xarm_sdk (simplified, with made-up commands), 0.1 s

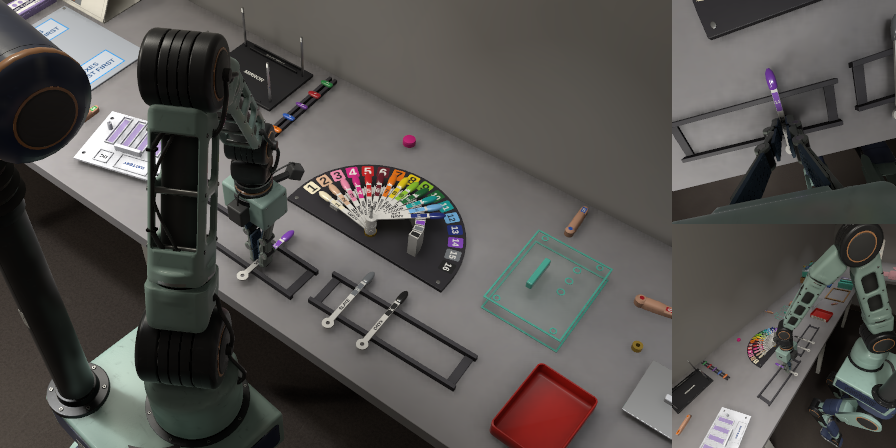R 331 201 30, 0 0 -100, 7 -100 0, 9. Base. Camera -277 -563 1238, 47 45 -76, 69 -72 0
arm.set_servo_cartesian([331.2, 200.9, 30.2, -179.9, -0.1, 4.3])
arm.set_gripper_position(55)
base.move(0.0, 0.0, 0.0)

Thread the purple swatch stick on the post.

arm.set_servo_cartesian([331.2, 201.0, 34.2, -179.9, -0.1, 4.3])
arm.set_gripper_position(0)
base.move(0.0, 0.1, 0.0)
